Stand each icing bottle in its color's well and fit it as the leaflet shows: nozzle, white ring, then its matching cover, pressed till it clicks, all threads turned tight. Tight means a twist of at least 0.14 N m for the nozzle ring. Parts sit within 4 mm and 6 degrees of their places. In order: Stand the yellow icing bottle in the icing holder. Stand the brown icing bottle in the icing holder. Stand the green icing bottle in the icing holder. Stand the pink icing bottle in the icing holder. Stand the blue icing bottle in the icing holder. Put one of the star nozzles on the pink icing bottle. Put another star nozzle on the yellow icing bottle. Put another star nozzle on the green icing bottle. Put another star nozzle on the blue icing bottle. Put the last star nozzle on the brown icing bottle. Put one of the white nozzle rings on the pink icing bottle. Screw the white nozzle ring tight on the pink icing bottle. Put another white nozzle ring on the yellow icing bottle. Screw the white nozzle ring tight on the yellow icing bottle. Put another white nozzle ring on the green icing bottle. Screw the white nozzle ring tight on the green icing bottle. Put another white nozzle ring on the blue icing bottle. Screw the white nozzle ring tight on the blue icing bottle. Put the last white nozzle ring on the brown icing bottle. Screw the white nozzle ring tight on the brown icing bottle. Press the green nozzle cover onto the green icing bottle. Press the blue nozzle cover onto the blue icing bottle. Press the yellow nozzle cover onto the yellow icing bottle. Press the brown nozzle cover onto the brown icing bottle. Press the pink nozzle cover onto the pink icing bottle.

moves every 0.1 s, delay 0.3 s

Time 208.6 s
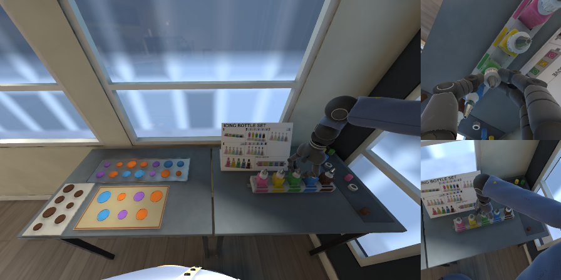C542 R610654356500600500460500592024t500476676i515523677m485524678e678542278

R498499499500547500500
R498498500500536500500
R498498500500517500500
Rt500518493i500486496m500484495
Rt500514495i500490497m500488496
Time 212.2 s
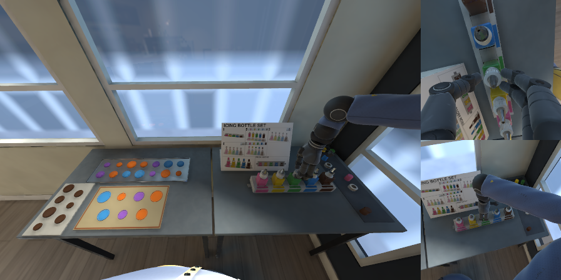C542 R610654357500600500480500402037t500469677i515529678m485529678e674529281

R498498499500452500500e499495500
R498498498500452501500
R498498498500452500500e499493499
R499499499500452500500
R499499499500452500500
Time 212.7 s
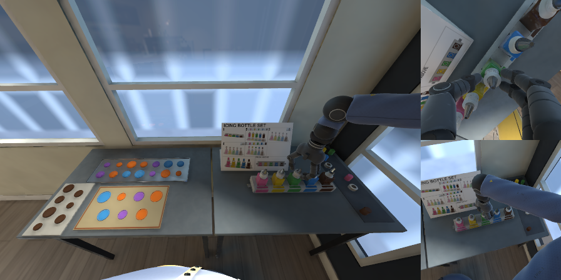C542 R610654357500600500572500430037t500469677i515529678m485529678e673526281

R499498498499452500500e498495501
R499498498499453500500
R499498499500453500500e498494500
R499499499500461501500
R499498499500479500500
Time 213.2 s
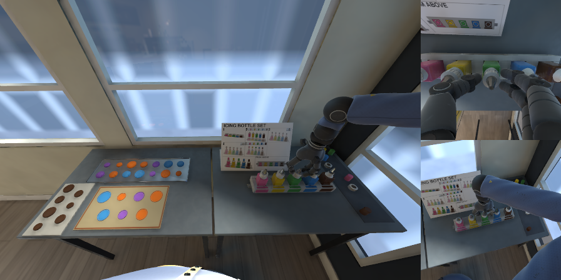C542 R610654356500600500599500515037t500469677i515529678m485529678e672522282

hold
hold
R499499499t500503500i500498500m500497500
R499500498t500505500i500495500m500495500
R499499498t500505500m500495500
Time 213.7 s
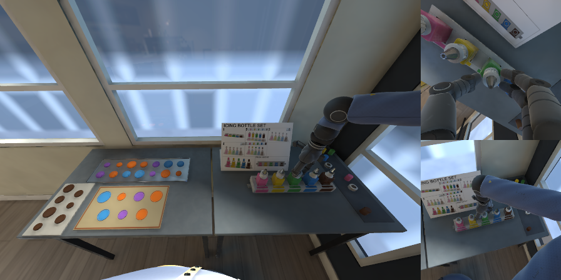C542 R610654356500600500582500557037t500469677i515529678m485529678e671521282

Rt500505500i500495500m500495500
R499497500t500504498i500498499m500497499
R499498500500503500500t500515494i500490496m500489496
R498498500500520500500t500524489i500483493m500482493e502504499
R498498500500539500500t500525489i500482493m500481492
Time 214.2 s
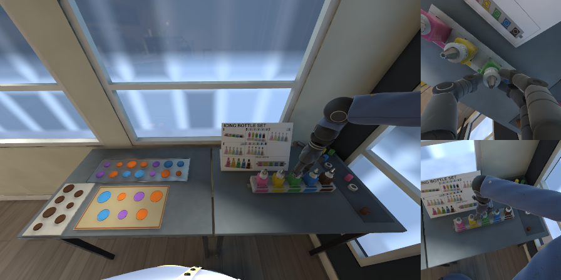C542 R610654356500600500583500556028t500474677i515525678m485525678e671521282

R499498500500547500500t500528487i500479492m500478491e503508499
R499498500501548500500t500530485i500477491m500475490
R498498500501548499500t500532485i500475491m500474490
R499498499500548499500e502508500
R499498500500549500500
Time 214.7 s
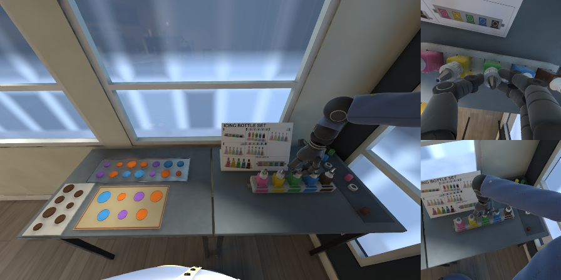C542 R610655356500600500600500502024t500477675i515523677m485523677e672523282

R499498500501549500500e503508498
R499498500501548500500t500529486i500476490m500475490
R499498500500548500500t500528487i500477491
R499498499500548500500t500527488m500476491e502508499
R499498500500548499500
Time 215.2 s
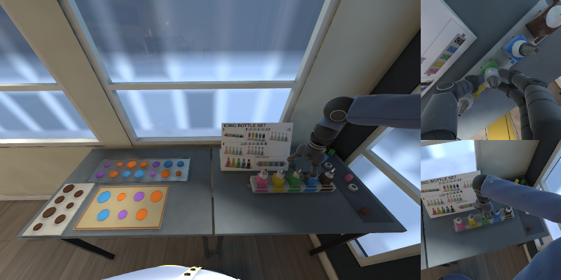C542 R610655357500600500554500416023t500477675i515523677m485523677e674528281

R499498500501548499500
R500498499501548499500e504508496
R500498499501548500500
R500498499500548500500t500527488i500479492m500477491e503506497
R500498499500548500500
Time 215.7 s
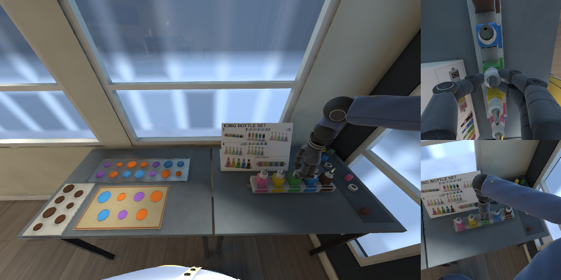C542 R610655357500600500475500403023t500477675i515523677m485523677e675531281

R499498499501548499500t500526488
R499498498501547499500e502507498
R499498499500546499500
R499498499500546499500e501506500
R499499498500546499500
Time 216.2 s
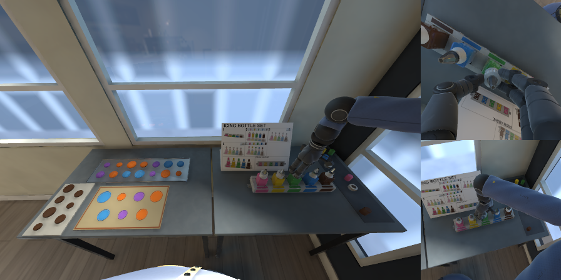C542 R611655356500600500405500469023t500477675i515523677m485523677e676535279

R499498498501546500500e502506497
R499498498501546500500
R498498498500546499500
R498498498499547499500e500506502
R498498500500547499500
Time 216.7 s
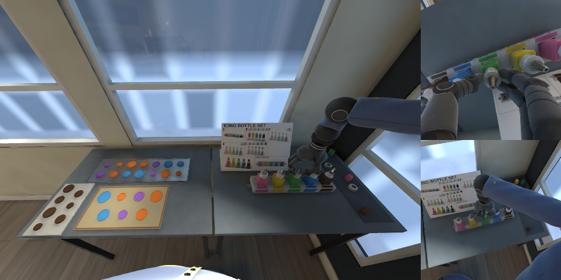C542 R611655356499600500411499546023t500477675i515523677m485523677e677537278

R498498499500546499500e501503499
R498498498500546500500
R498497499500546500500
R498498499500546499500e501505501
R498498499500540499500
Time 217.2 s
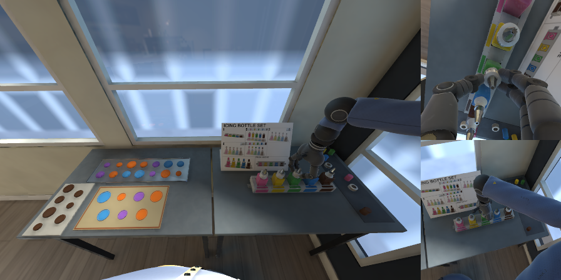C542 R610655356500600500480500598023t500477675i515523677m485523677e678539278

R498498500500523500500
hold
R498498499
hold
hold
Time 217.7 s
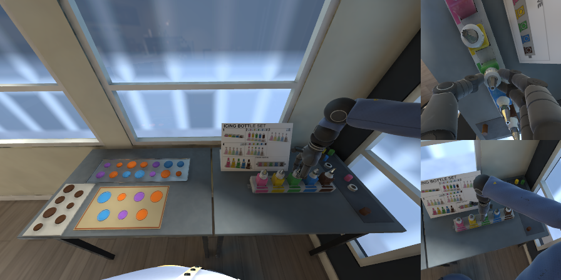C542 R610656356500600500543500590023t500477675i515523677m485523677e678543278

Rt500524490i500480493m500480492e499495500
R499498499t500511496i500491497m500491497e498490500
Rt500499500i500501500m500501500e498492501
Rt500498500i500502500m500502500e499493500
Rt500498500i500503500m500503500
R499498499500497500500t500498500i500503500m500503500
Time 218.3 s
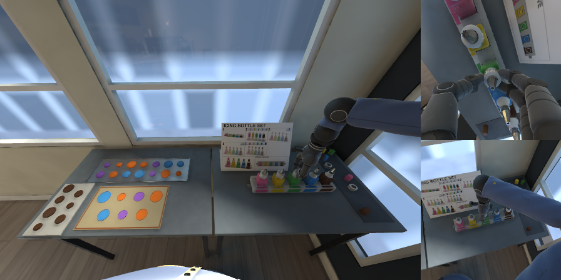C542 R610655356500600500543500590024t500476676i515523677m485523677e677539279

R500498499500480500500
R500498499500462500500t500499499e499497500
R500498499500454500500t500499499
R499498500500453500500
R500499500500453500500e499496500
